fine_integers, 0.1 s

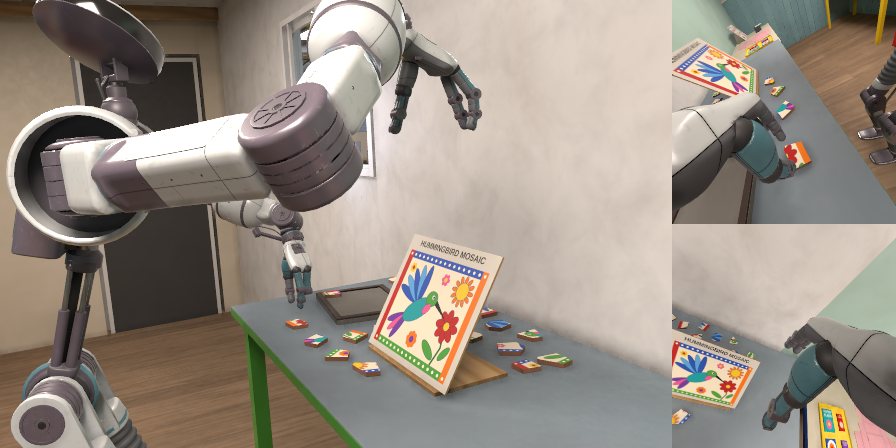R 648 -244 546, 0 0 -100, 100 0 0, 119, tips 21 -14 152, 30 130 154, 6 130 155. L 452 310 76, -9 -3 -100, -26 97 -1, 24, tips 21 -27 153, 22 -89 155, 9 -54 93. Base. Camera 221 -1223 538, 23 96 -16, 97 -24 -6
64841,-24387,54613,-22203,-22211,-41,11900,2126,-1357,15191,2995,12957,15361,573,13025,15452,45185,30991,7580,3988,-30171,280,2407,2120,-2689,15302,2207,-8860,15472,877,-5413,9286,0,0,0

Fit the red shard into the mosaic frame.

64841,-24356,54612,-22200,-22212,-48,11900,2124,-1353,15192,2996,12954,15362,572,13023,15453,44290,29835,6181,2790,-30222,285,2373,2083,-2641,15321,2197,-8828,15470,874,-5424,9308,0,-8,4
